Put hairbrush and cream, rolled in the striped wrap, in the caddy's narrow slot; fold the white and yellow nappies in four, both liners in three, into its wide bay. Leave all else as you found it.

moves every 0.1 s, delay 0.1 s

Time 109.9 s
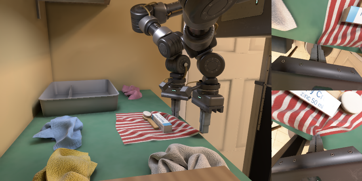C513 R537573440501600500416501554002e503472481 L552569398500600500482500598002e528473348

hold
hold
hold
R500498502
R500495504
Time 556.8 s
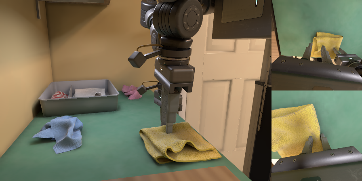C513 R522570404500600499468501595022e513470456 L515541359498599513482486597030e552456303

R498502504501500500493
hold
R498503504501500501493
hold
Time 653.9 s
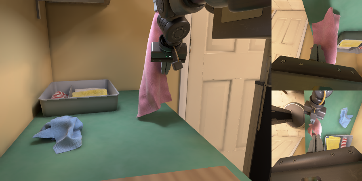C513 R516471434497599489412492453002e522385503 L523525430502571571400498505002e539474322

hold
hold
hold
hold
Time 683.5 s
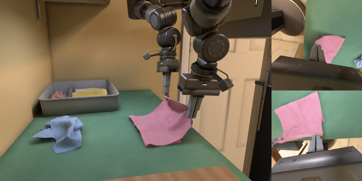C513 R527548443496598482475517595002e498457503 L539554393489598519402493481002e537464322

R508508502 L508509502
R505504500e500501497 L505505501501500499500
hold
R500500500
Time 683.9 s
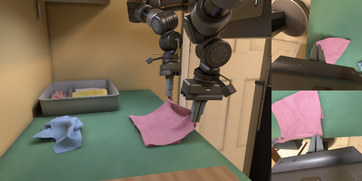C513 R530551443498598482475517595002e499460502 L542557393491598520402495481002e537468323

L500499500
hold
hold
hold
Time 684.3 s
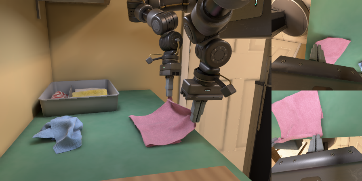C513 R530551443498598482475517595002e499460502 L542557393491598520402495481002e538468322

R502501500501500499500 L502501500e498497504
R503503501 L504501500499500499500e497498504
R505504502501499498500 L506502501e497500504
R504504503 L506502501499500498500
R499501501500499498500 L500501500500500498500
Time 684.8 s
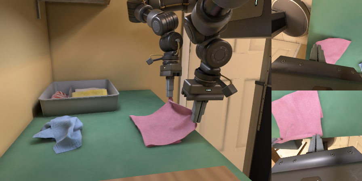C513 R531553444500598483475517595002e499461502 L543558393492598519402496481002e537468324

R492499499500500497500 L493498499501500497500
R487497497501500496500 L488496497501500496500
R485496496501500496500 L487496496501500496500
R484496495501499497500 L486496496501500497500
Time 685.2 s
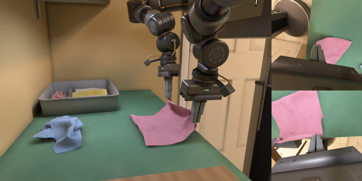C513 R529552444503599483475517595002e499460504 L542557393495598520402499481002e537466322

R484496496500500497500 L485496496501501497500
R484497496500500497500 L484497497500501496500
R482499496500500496500 L484498496500500496500
R482500496501499496500 L484499496501500496500
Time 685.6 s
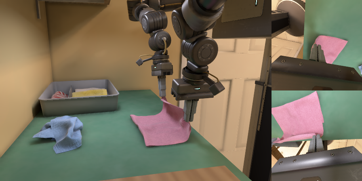C513 R522551442508598484475518595002e499458506 L535556391501598521402505482002e537463321

R481500496501499496500 L483499495501500496500
R482500495501500496500 L482499495501501496500
R482501495501500496500 L483500496501501496500
R482502496501500496500 L484501496501500496500
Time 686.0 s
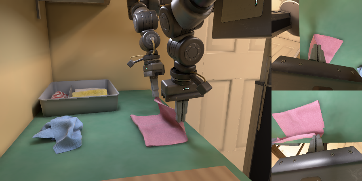C513 R516551440513598485476518595002e499458506 L529556390505597522402509482002e538462320

R483503496501500496500 L485502496500500496500
R485506496500500496500 L485504496500500496500
R487509496500499497500 L486506497501501497500
R487510497500500497500 L488508497501500497500
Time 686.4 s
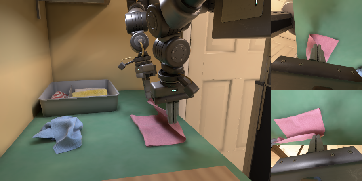C513 R509552438519597486477518596002e499458503 L523556388511597522403515483002e536462322

R487510497501500497500 L488508497501500497500
R487510497501500497500 L488508496500500497500e495500508
R488510496501499497500 L488507497500501497500
R489510497 L489507497500500497500
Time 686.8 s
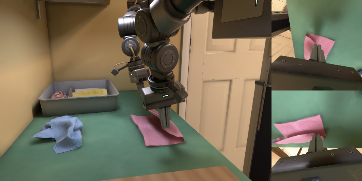C513 R504556437523596487477518596002e499461500 L518559387515596524403519484002e535463324

R490510498500500498500 L491508498501500498500
R493511498 L493509498501500498500
R495511499500500499500 L495509499
R496512499 L496508499500500499500
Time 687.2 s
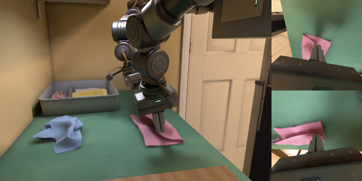C513 R500560436526596487477519596002e499463496 L515563386518595524404522484002e534464327

R495512499500500499500 L497508499500500499500
R495512499 L496508499
R496511499501500499500 L496508499500500499500
R496511499501500499500 L496508499500500499500
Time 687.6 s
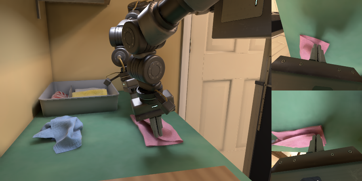C513 R498565436527595488477519595002e500466493 L513566386519595525404524484002e533467329

R496511499 L496508499
R496509500 L497507499500500499500
R497507500 L498505499500500499500
hold
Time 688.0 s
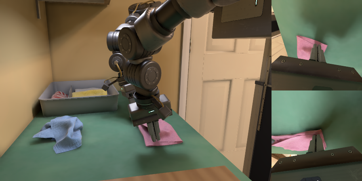C513 R497569435528595488477518596002e501469490 L511569385521595525404525484002e533469331

R500502499500500499500
hold
hold
hold
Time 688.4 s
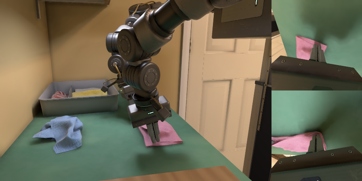C513 R496570435529595488477519596002e502470489 L511570385521595525405525484002e532469331

hold
R499499500 L498500499
R497499500 L496500499
R495500500500500501500 L495500498
R493500500 L494500497
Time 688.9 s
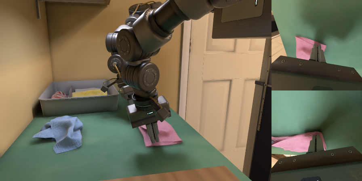C513 R496570435529595488477519596002e502470488 L510570385521595525405525484002e532469332

R494500500 L494500497500501499500
R495499500 L495500498
hold
hold
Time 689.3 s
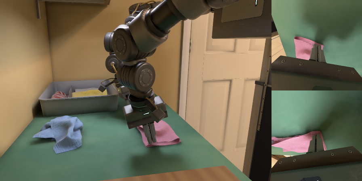C513 R494570435528595488477519596002e502469487 L508570384522594524405526485002e531469333

hold
R499500500499501500508 L500500499501499501510
R499501501 L500500498501499501508
R499501501
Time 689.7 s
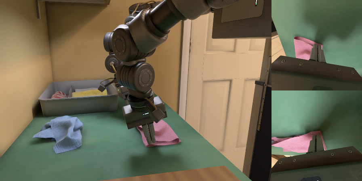C513 R493570435528595487478519596006e502470488 L508570383521594525404525485002e532469332

R499500501500500500514 L500499500500500500514
R498498502 L499498498
R496496504 L498496496500500500508
R496494504500501501500 L498495495500501501500
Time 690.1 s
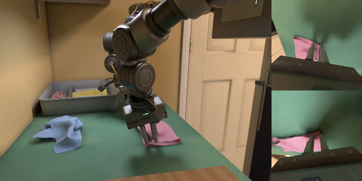C513 R493570436528595487478519596020e502469488 L508569383521594525404525485019e532469332

R496493503501502502506 L498494496499502502504
R496491503502503502500 L497492496498503503500
R496489503503505503505 L497489495498504504505
R496487503504507504500 L497487495498506504500
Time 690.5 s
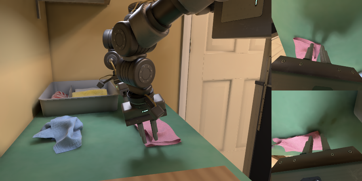C513 R491567437526596488480517597031e501467490 L507567381519595523403522487028e532467331

R498485502504508505505 L498485497497508505507
R499483501504510506500e497484508 L499484501496511507500
R501481501504512507506 L500482504495513508507
R502480500505514507500 L501481505495513508500e494480505
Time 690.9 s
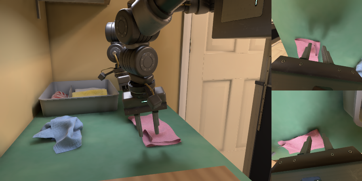C513 R490560438516598491493510599042e499461494 L506560381513598516401513500042e531460330

R503480500505514507503 L501481506495513507504e494479507
R502484500504511506500 L500484505496511506500
R502488500503508505500 L500488504497509505500
R501494501
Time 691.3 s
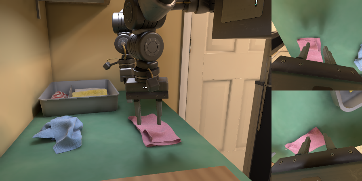C513 R491554438507600494507505600045e499458495 L506554382507599510401505513046e530454332

R501497500501502501500
hold
hold
hold
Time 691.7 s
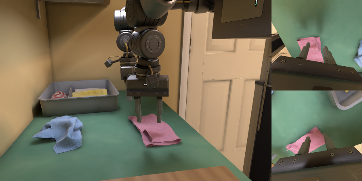C513 R491553438506600495510504599045e499457495 L506553383505599509401504516046e530452332

R500501500500504499500 L500500500500499500500
R501503499501508499497 L500501501499497500500
R501504498502513499500 L500502502499495499500
R501505498503517499500 L500503503498494499500
R500505498503519499500 L500504502498493499500
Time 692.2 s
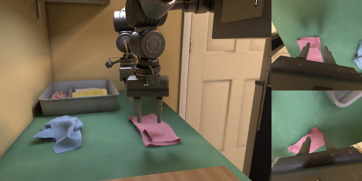C513 R491554438506600496519503598042e499458494 L506554383505600508401504513046e529453333

R500505498503520499500 L501504503498493499500
R501505498502520499500 L501504503499493499500
R501505497502520499497 L501504503499493499497
R501505498503520500500 L501504503498493500500
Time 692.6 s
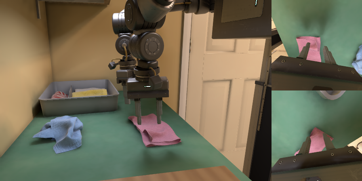C513 R491556437507600498544499590042e500461492 L506555384506600506400506504046e528455335

R501505498503519500495 L500504503498493500500
R501506498503519499500e502503493 L500504503498493499500
R501505498502519499500e500497491 L500504503498493499500
R500505498502520499500 L501503503498493499500
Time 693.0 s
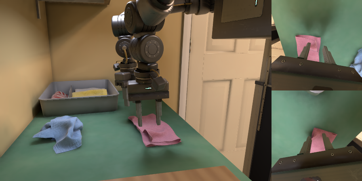C513 R492558436507600500566495575037e500464490 L506557385507600505400507494043e528456336

R501505497502520499500 L501504503499493499500
R501505498503520499500 L501504502499493499500
R501505497503519499496e502502491 L501504502498493499500
R501505498503519499500 L501504502498493499500
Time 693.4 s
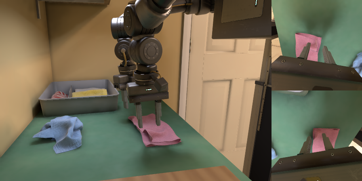C513 R492560435509600501585492552037e501465486 L507559386508600503402508483043e527458339

R501505498502519499500 L500503503498493499500
R501504498502516499500 L500503503499494499500
R501503499502512499500e501501495 L500502502499496500500
R500501499501506500500
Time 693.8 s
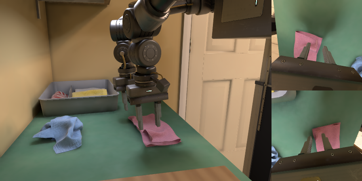C513 R492562434511599501594490532033e501466485 L507560387509600502404509475043e526460341

R500500500 L501501500500499500500
hold
hold
hold
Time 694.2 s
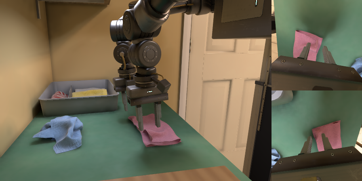C513 R492562434511599502596489527033e501466484 L507560387509600502404509473043e526460341

R500503500 L500502500
R500505500 L500505500
R500509500 L500510499
R499511500 L500513499
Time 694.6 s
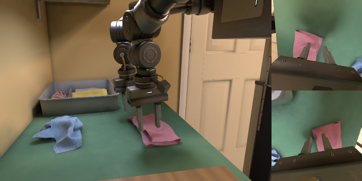C513 R492563434511599502596489527033e502467484 L507561387509600502404509473043e526461341

R499512501 L500515499
R499512500 L500515499
R499512500 L501515499e500507504
R499512500 L500514500
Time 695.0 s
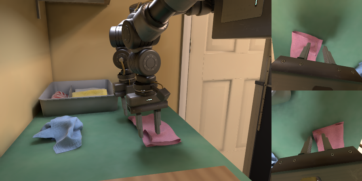C513 R492568434511599502596489527033e503470483 L507567387509600502404509473043e527465342

R499510500 L500511500
R500508501 L501509500
hold
R500502500
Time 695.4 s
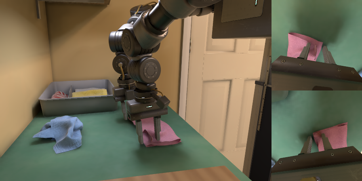C513 R492572434511599502596489527033e504472482 L507572387509600502404509473043e527467343

hold
R500500500
hold
R500500500 L500500500
R500501500 L500501500
R500502500 L500502500
R501502500 L500503500
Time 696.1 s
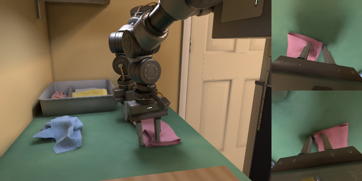C513 R492572434511599502596489527033e504473482 L507572387509600502404509473043e527467343

R501503500500501500497 L500502500500500500494
hold
hold
hold
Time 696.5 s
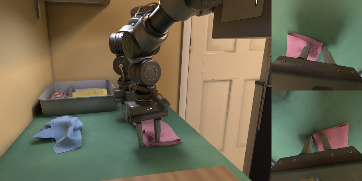C513 R491573434510599502596490526030e504473482 L507572387509600502404509473039e527468343

R502502501500500499495 L500501500500500500494
L500502500
R502502501500500500497
R501502500
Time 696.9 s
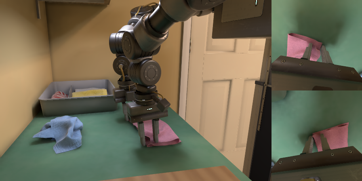C513 R492573434510599502596489526023e504473482 L507573387509600502404509473031e527468343

hold
L500502500
hold
R501503500
R501503500500500499503
hold
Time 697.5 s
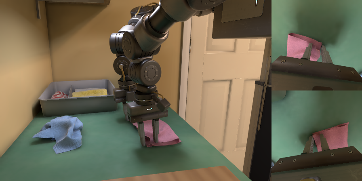C513 R492573434510599502596490526023e504473482 L507573387509600502404509473031e527468343

R501502500 L500503500
R499502500500500500500 L500503500500500500497
R499503500500500500497 L500502500500500500490
L500502500500500500490
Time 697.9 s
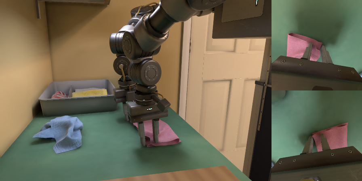C513 R492573434511599502596489526026e504473482 L507573387508600502404508473031e527468343

R500502500 L500502500500500500490
L500503500500500500509
hold
hold
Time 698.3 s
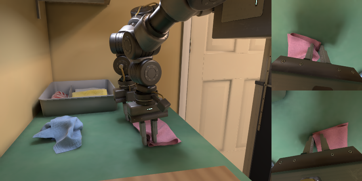C513 R492573434510599502596489526023e504473482 L507573387508600502404508473025e527468343

R500502500500500500503 L501502499
hold
R499503500500500500495 L500502499500500499494
R499503500
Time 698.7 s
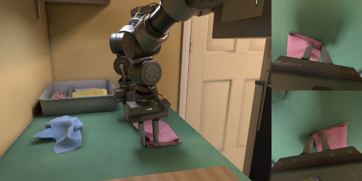C513 R492573434511599502596489526025e504473482 L507573387508600502404508473030e527468343

L500503500
R500502500
hold
hold
R501503500500500500495 L500502499500501500494
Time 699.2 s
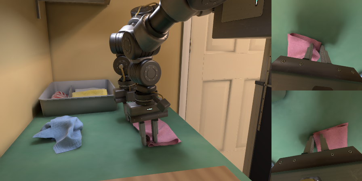C513 R492573434511599502596489526021e504473481 L507573387509600502404509473024e527468343

hold
hold
R502502501
R502502501500500500494 L500503499499499500493
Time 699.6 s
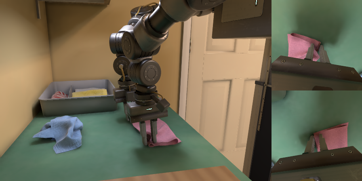C513 R492573434510599502596490526017e504473482 L507573387509600502404509474019e527468343

hold
L499502499
R501503500 L499502499500500501500
R502503500500500499496 L499502499500500501496
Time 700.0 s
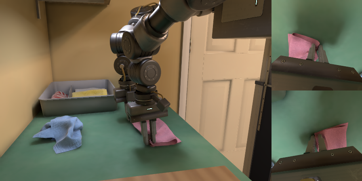C513 R492573434510599502596490526012e504473482 L507573387509600501404509473013e527468343

hold
L500503499500500500497
R502503501
hold
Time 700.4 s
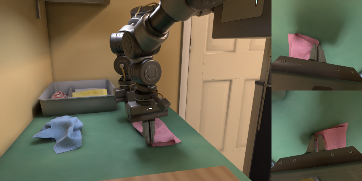C513 R492572434510599502596490526009e504473482 L507572387509600502404509473004e527468343

R502502500
R502503500 L499502498
hold
R502503500
R501502500500500500495
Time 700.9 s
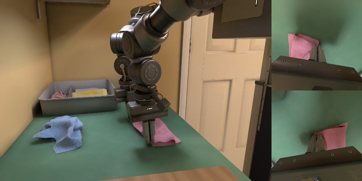C513 R493572434510599502596490526007e504473482 L507572387509600502404509474004e527468343

hold
hold
L499503499
hold
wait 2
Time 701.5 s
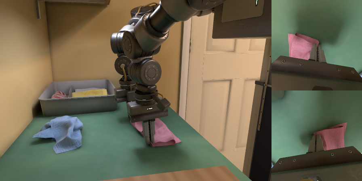C513 R493572434510599502596490526002e504473482 L507572387509600502404509473004e527468343

hold
hold
hold
hold
L499502498
hold
L499503499
hold
hold
hold
hold
hold
hold
L499502499
hold
L499503499
hold
hold
hold
hold
hold
hold
L499502499
hold
L499503499
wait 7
L499502499
hold
L499503499
hold
hold
hold
hold
hold
L499501499
R499501500
L499500499
hold
hold
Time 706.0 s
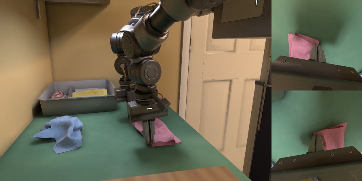C513 R493572434510599502596489526002e504473482 L507572387509600502404509473004e527468343

R499500500
hold
hold
R500501501
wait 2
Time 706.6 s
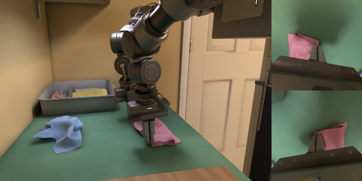C513 R493572434510599502596490526002e504473482 L507572387508600502404509473004e527468343

hold
R499499500500500500510
R499498500500499500515
R499495500500497500500
R499493500499494501523
